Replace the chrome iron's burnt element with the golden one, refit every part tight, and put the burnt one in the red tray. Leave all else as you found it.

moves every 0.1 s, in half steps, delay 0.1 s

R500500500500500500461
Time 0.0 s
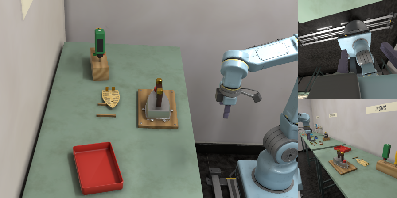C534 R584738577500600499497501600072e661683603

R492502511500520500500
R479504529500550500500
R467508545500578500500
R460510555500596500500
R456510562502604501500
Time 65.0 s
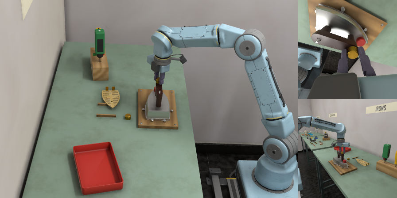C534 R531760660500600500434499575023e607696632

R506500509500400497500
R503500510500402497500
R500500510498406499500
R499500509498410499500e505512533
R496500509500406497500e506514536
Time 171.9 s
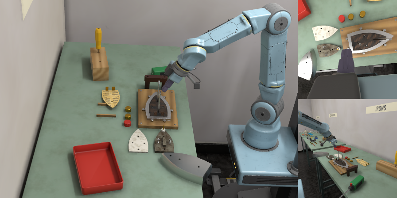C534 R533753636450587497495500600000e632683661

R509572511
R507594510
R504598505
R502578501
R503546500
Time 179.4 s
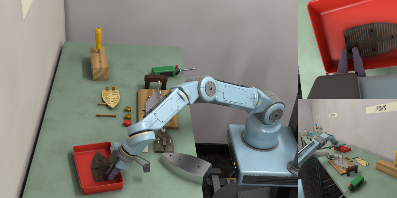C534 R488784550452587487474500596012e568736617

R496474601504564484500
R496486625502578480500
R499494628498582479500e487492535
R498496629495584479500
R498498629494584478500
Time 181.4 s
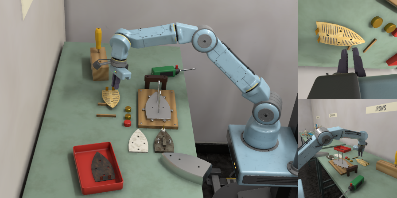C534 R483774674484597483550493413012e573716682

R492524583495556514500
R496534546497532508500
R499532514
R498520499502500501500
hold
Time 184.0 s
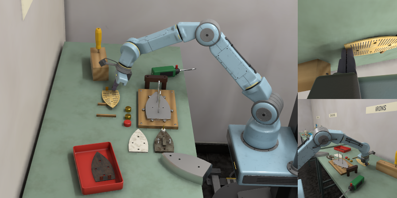C534 R482790690463592486515490402000e577715691

R508426489500460500500
R513418482500432500500e511502530
R516416477502420501500e501512530
R518422478503420500500e490520520
R520430475501422498500e480524508
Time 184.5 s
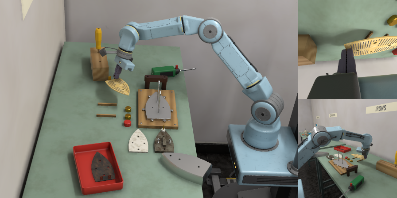C534 R485769686475592471562493422000e579716695

R525440471500422500500
R531450463502420501500
R539458452502414501500
R552470439500408500500
R561478428500402500500
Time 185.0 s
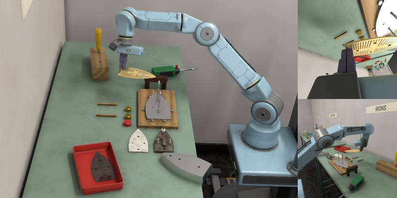C534 R494754676500593463599495488000e575718691

R569484421500396503500e505482472
R575488416499392502500e511478471
R575492416500392500500
R573490415499390502500
R573490419497392500500
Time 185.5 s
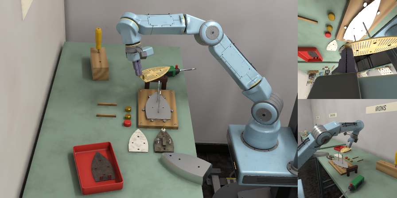C534 R511751657527593475572498570000e577713684

R566496425497400500500e515476462
R550512440498418499500e510486475
R535524461498444499500
R516528482498474499500
R506524495
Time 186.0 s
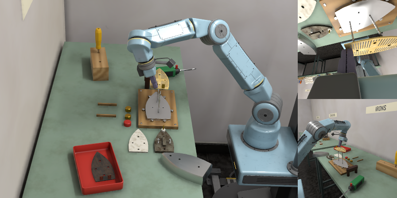C534 R527752639536593501498500600000e581707676

hold
hold
hold
hold
R500502500
R499502502498500499500
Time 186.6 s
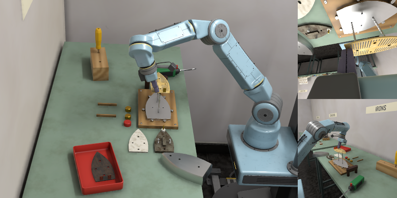C534 R528755638537593502495500600000e581707676

R499504502
R500506500
R501508498
R500508500
R500508500
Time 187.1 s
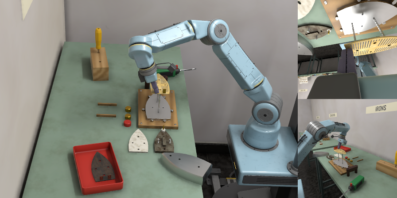C534 R528757638537593501495501600000e580708677

R500508500
hold
hold
hold
R500532500
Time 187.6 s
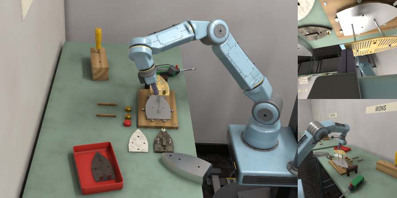C534 R528758638537593501495501600000e580708677

R500564500
R500584500e479526522
R501582498500500500500e476528522
R500572500
R501554498
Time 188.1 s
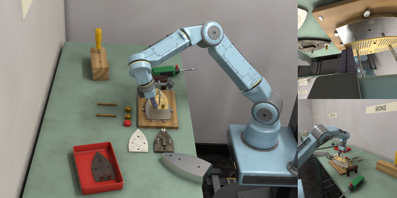C534 R528778638538593501495501600000e575714682

R501536498
R498524499
R498510499
R500502497500500500510
R500502497500500500506
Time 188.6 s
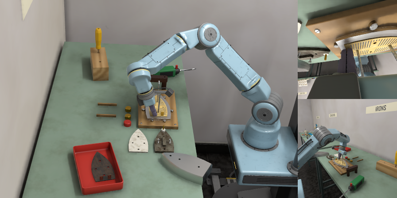C534 R528784638538593501495501600000e573716683

hold
hold
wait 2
R499472494500494500540
R497450483500480500540
R493460458500446503540e494496454
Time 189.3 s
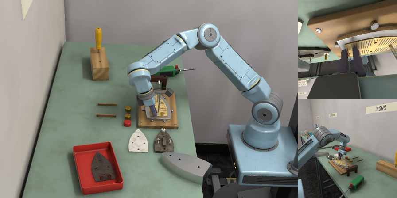C534 R527780637537593502491501600015e574714680

R486490441498410506540e482508440
R484502430498394506539e482508433
R485502428496392505500e488504437
R483504428495392504500e492504445
R484506430494394505500e495504455
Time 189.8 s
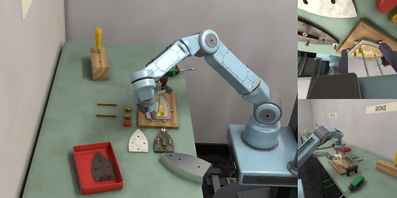C534 R524777620519595526418501557072e570716663

R486520438493410503500e492510470
R491534451494432501500e486516482
R493538473497462500500e485518497
R499532492
R500520500499498502500
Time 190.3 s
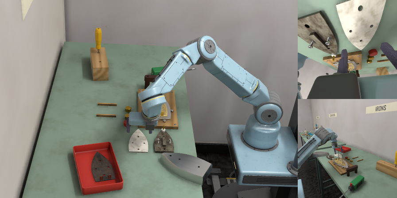C534 R521783607500596528400501498072e568719658

hold
hold
hold
R498516499
R496530499498502499500
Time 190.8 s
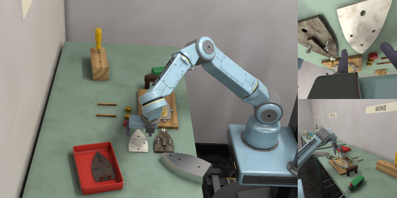C534 R521786607499596528400500497072e567720659

R494530498
R496518499
R497508498
hold
hold
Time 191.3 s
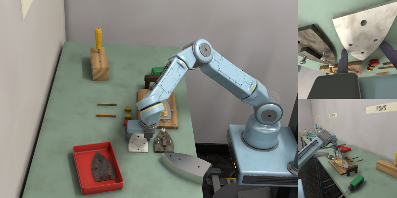C534 R520792607500596527400500498072e565723659

R499500502500500500460
R499500502500500500460
R500500500500500500460
R500500500500500500460
R500500500500500500490
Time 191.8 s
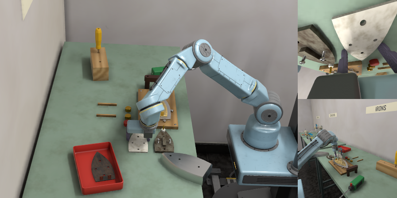C534 R520792607500596527400500498066e565723659

R502500501500500500490
R502500501500500500490
R500500500
hold
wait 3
R500472500
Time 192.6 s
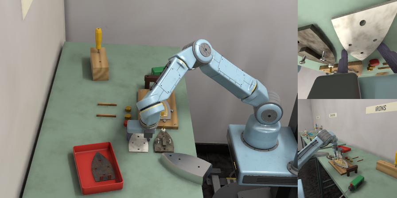C534 R520792607500596527400500498065e565723659

R500442503
R505414511e530462502
R506400522e539456508
R510388534e549448511
R516392546501498498500e554448517
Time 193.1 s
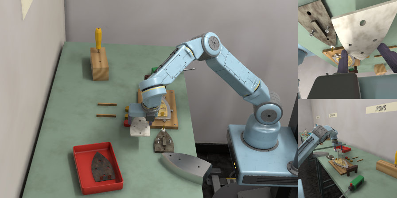C534 R522768612500596527400500498065e574712660

R524414569e558448539
R532438592e566448559
R536462607500500500500e573452570
R540478612e576458569
R540484615e580460563
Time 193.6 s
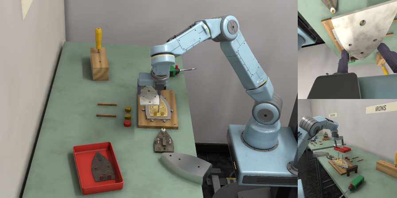C534 R530753637500596527400500497065e593698675

R540488615500498500500e582464554
R535502599
R527518579
R516526543
R505526513
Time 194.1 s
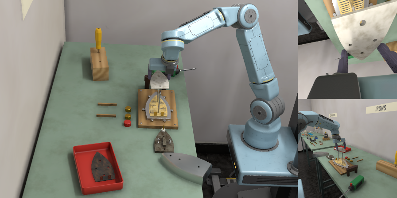C534 R538754660499596527400500496065e609692686

R500518500
hold
hold
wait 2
R500504500
R500508500
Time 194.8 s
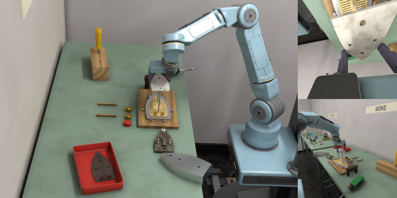C534 R538757660499596527400500496065e608693686

R500508500
R500508500
R500510500
hold
hold
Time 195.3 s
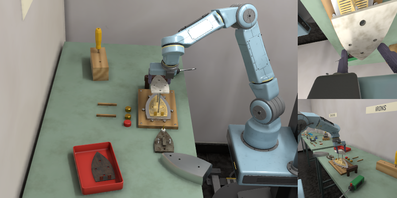C534 R538759660499596527400500496065e608693687

hold
R498530499
R498562499e473518520
R500582500e466526527
R501582498e465526522
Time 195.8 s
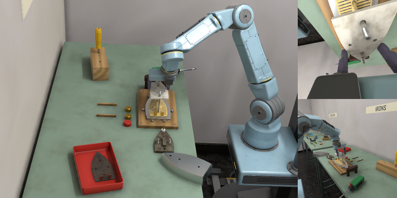C534 R538771660499596527400500496065e603697690

R500568497499500502500e469522515
R500552497e475518511
R500536497e481512506
R498522496e488508503
R500510497e493506503
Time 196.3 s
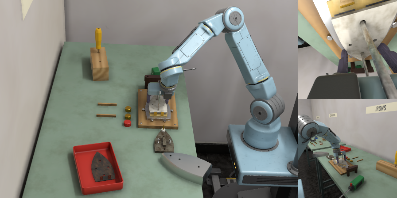C534 R538784660499596527400500496065e597701693

R500504497500498500510
hold
hold
hold
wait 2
R500470497
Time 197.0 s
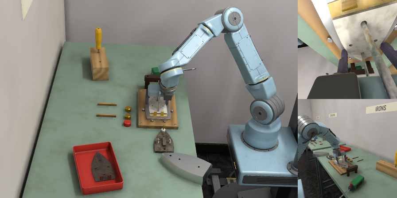C534 R538784660499596528400500496072e596701693

R501438491
R500412476494502501500e534472480
R500408456490502500500e526478477
R500428428490500500500e504488471
R500456404490500500500e481500464
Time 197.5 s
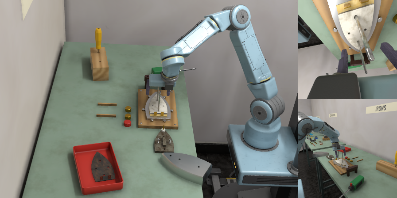C534 R539766653498597523400499496072e602696687

R498480393488502499500e462510463
R499496391488502499460e454516462
R497502387490500500460e450520457
R499506388490500500460
R499528398488500499460
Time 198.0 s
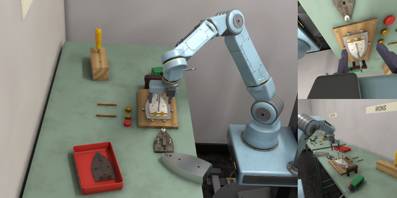C534 R538762622499599513400499497051e591700676

R500554414488500499473
R500574438491500499500
R500578466493500500500e455536497
R499562487e467530505
R500538497
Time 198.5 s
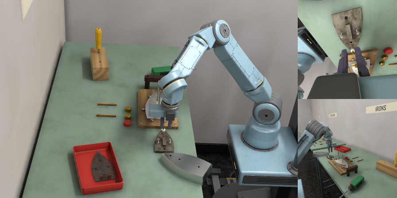C534 R539779605500600505400500497017e578709671

R502516501
hold
R500500500
hold
hold
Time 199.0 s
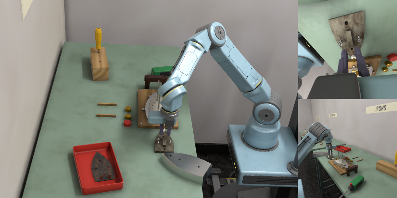C534 R539782605500600505400500497017e577710671

R499508502
R497516500
R498524499
R498526499
R497524500
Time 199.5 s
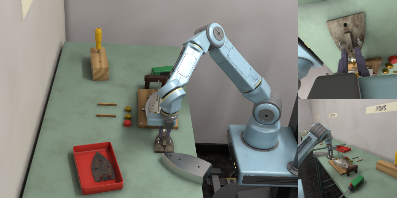C534 R538786605500600505400500497017e575711671

R497522500
hold
hold
R500500500500500500492
R500500500500500500483
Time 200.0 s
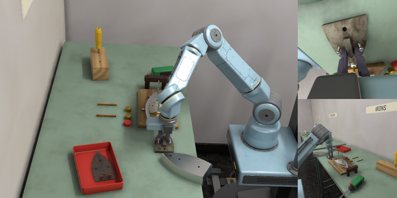C534 R538789605500600505400500497017e574713671

hold
R500500500
hold
hold
hold
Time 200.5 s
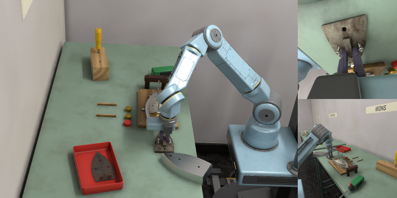C534 R538790605500600505400500497011e574713671

hold
R500482500
R500462500
R500446500e519482501
R498436499e520480500
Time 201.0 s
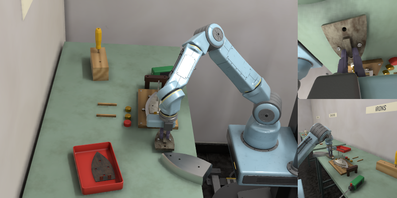C534 R538785605500600505400500497011e576711671

R498416499e530472497
R500394503e540464492
R497386518e547462497
R496390536e547464507
R491418570e548470529
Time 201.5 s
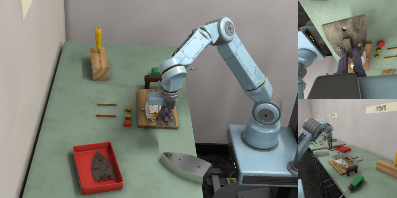C534 R537756609500600505400500497011e587701671

R488450599e547476548
R488474617500498500500e545482557
R489484618e544486556
R487488621e540490554
R486490618e534496549
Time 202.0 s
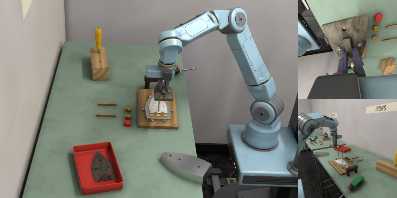C534 R534749636500600505400500496011e597697683

R490504603500498500500
R493518579
R495526541
R498524513
R500514500
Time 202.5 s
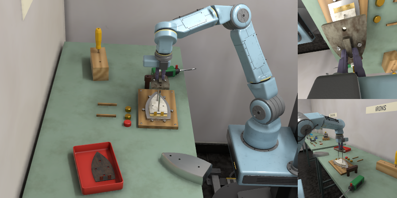C534 R532753657500600505400500495011e603697693

hold
R501496498
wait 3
R500498500
R502500501502500501500
R503502500
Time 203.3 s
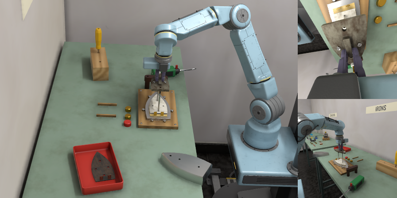C534 R532755657500600505400500495011e603698694

R501504498
R500506500
R500506500
hold
R500498500
